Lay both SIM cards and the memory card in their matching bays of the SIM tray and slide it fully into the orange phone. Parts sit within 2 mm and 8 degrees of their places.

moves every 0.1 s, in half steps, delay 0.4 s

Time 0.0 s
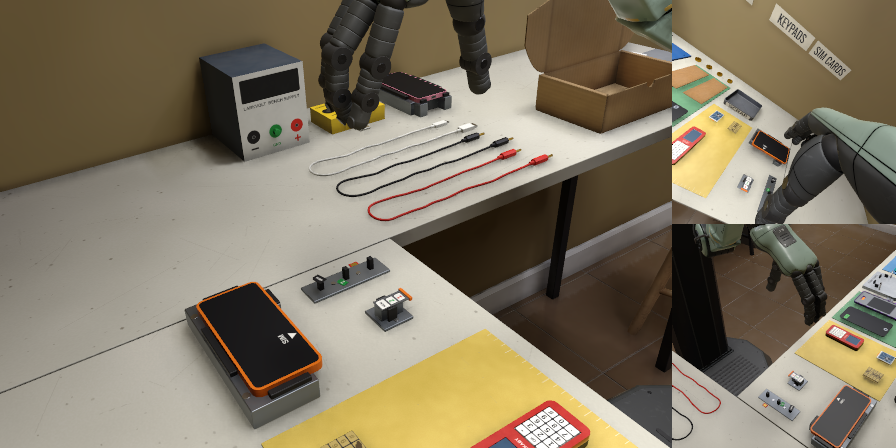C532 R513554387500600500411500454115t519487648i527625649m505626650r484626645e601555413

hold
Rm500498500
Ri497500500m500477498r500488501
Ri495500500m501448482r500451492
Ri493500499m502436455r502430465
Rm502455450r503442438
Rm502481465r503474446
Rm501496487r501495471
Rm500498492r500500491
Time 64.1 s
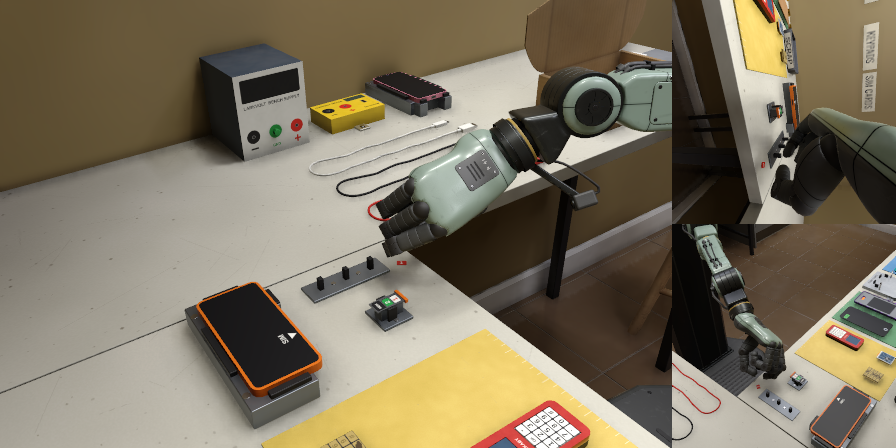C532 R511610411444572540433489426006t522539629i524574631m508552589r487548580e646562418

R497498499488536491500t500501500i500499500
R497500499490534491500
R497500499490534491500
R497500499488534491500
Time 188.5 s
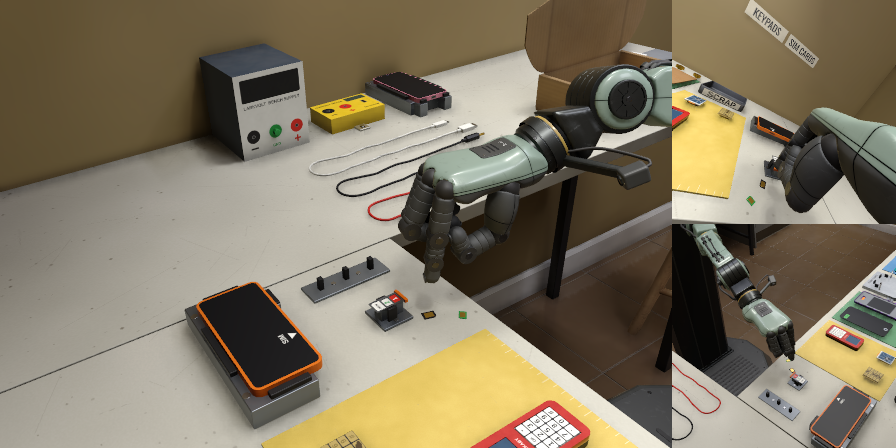C532 R518603388460589480412456481000t527553596i523557649m508553590r486548580e652562419

hold
hold
Ri500501500
Rt500500509i499510503
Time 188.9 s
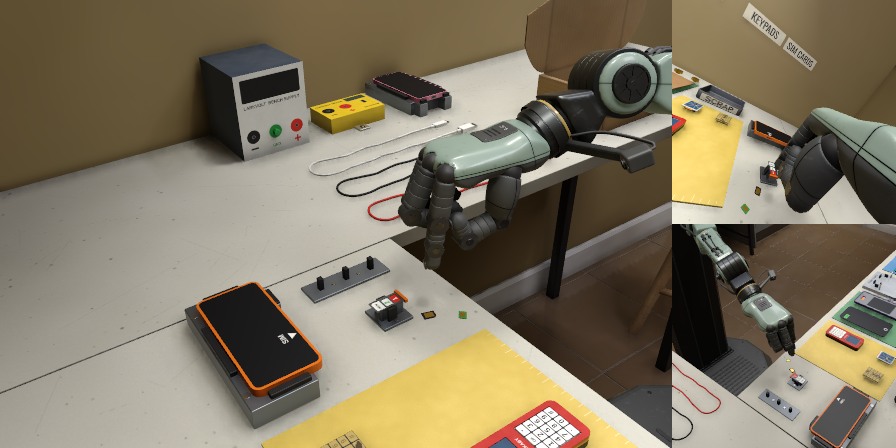C532 R518599388460589480412456481000t527553596i523557649m508553590r486548580e652562419

Rt498490535i497532506
Rt494462550i496549503
Rt493441539i498554496
Rt495448516i499537494
Rt498470501
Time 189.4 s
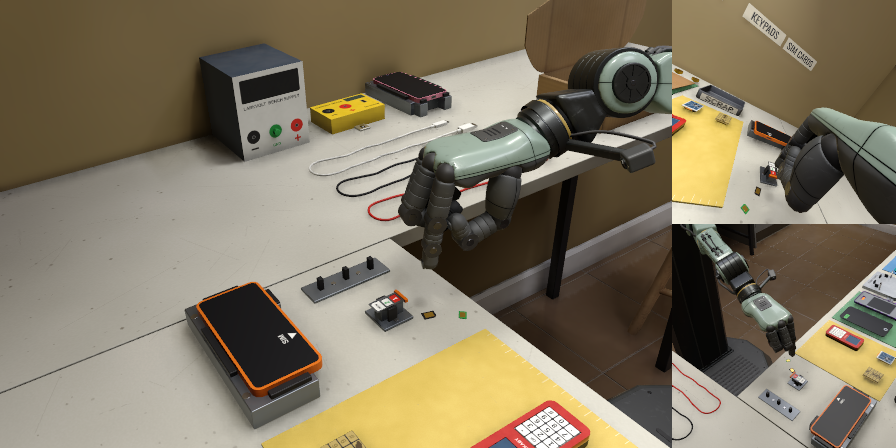C532 R518599388460589480412456481000t527553602i522564651m508553590r486548580e652562419

Rt499488498
Rt500495499
hold
hold
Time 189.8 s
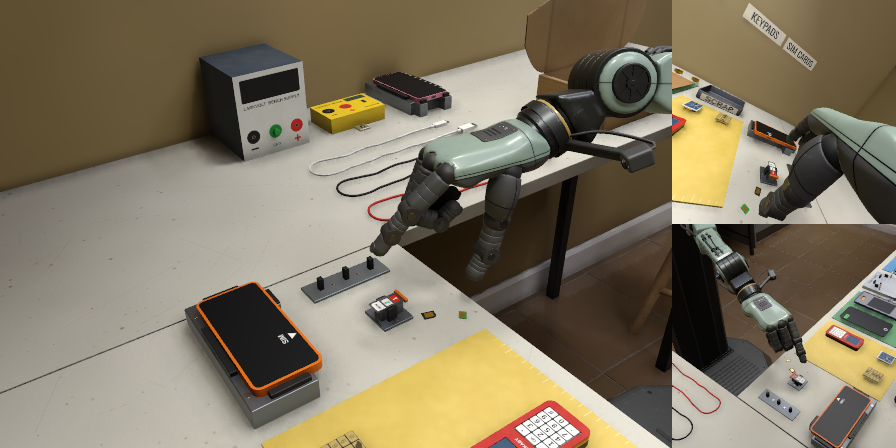C532 R518599388460589480412456481074t520495649i519623649m508553590r486548580e652562419

R502500499499504496500t500503501i500497501
R502500499498508494500t500501501i500495502
R503498501500508494500t500504501
R504498500500508494500t500502500i500494501m500500499r500500499
R504500499498506494500t500503500i500499500r501500500
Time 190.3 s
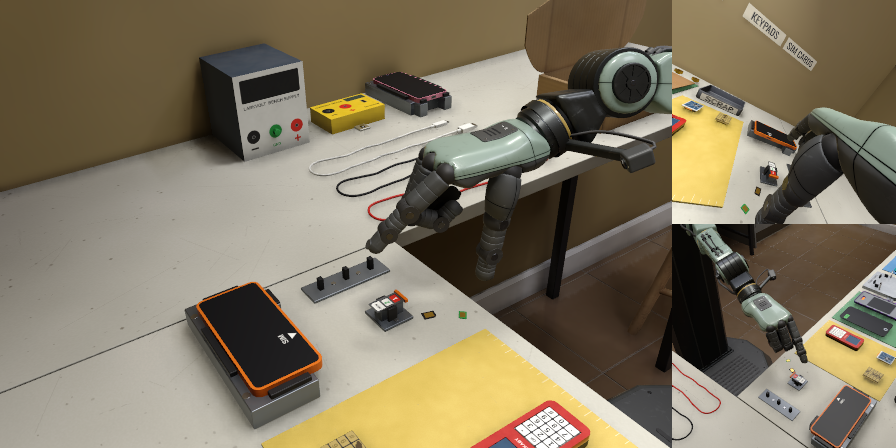C532 R518599388460589480412456481083t520487648i519625648m508553590r486548580e652562419

R504500500497506492500t500505500i500499499r501500500
R503498501497508492500t500505500r500500501
R503500501498508494500t500505500m500500501r499500500
R502500499498506494500t500504500i500504498
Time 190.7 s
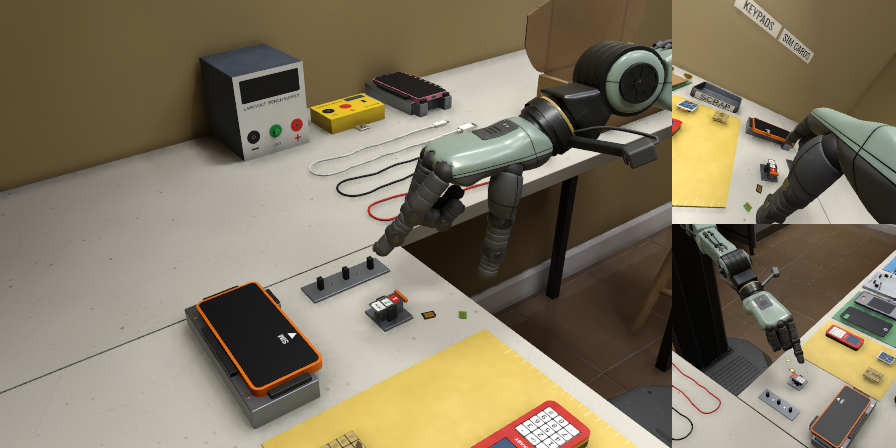C532 R519599388463591482409460487074t520491648i519616651m508553589r486548579e652562419

R504500499497506492500t500504500i500503498
R504498500498508494500t500502500i500505498
R503498501498508494500t500502500i500508498m500500498r500500499
R503500501498506494500t500502500i500509498m500500499r501500500
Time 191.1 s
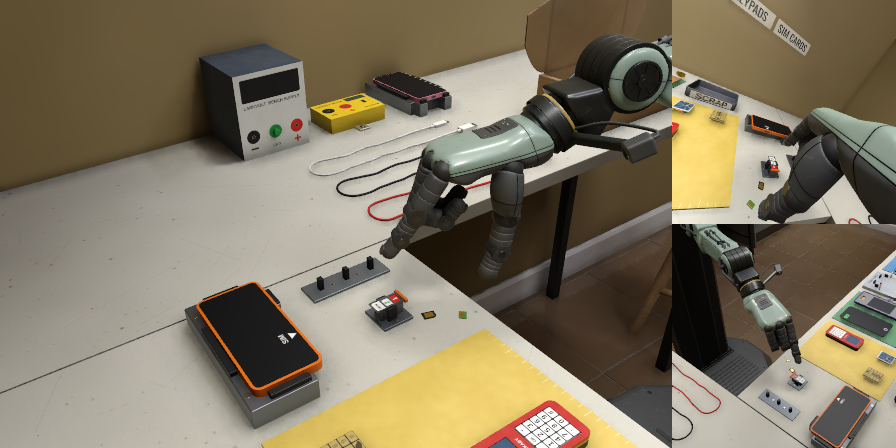C532 R520599388467592482407465493066t520498648i520612652m508553590r486548580e651562420

R503500501498506494500t500505500i500504498
R504500499497508492500t500506500i500498499m500500501
R504500499497508492500t500506500i500493499
R504500500498506494500t500505500i500491499
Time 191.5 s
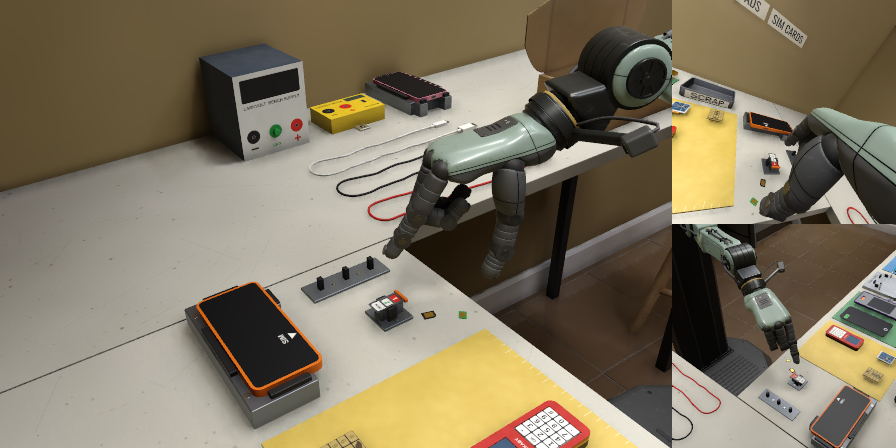C532 R521599388470594481405469499063t520501649i520614652m508553589r486548579e651562420

R503500501498506494500t500504500i500490500r499500500
R503498501497508492500t499504497i499493499
R503498501497508492500t499504495i499494498
R504500500498506494500t500504494i500494494
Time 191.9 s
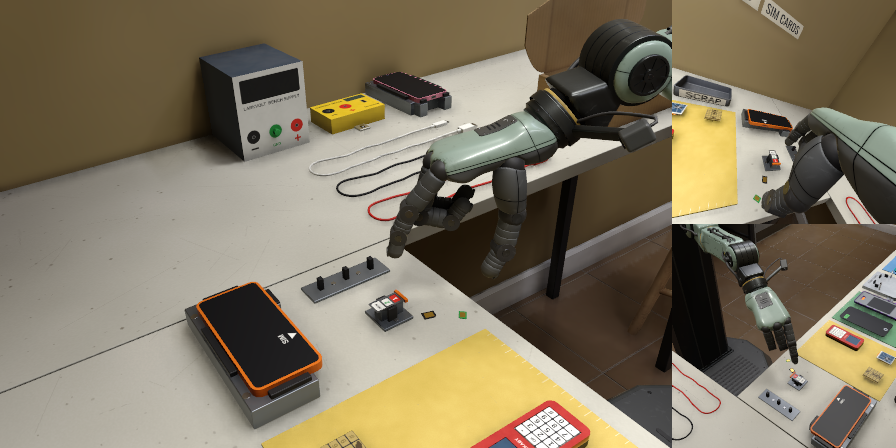C532 R522599388474595481404474505056t520507649i520611650m508553590r487548580e650562420

R504500500496506495500t500502499i500497500
R504500500496506495500t500499503i500498498m500500499r500500499
R503500501498508494500t500502498i500498495m500499500r501500500
R502500499497508492500t501506489i501497492
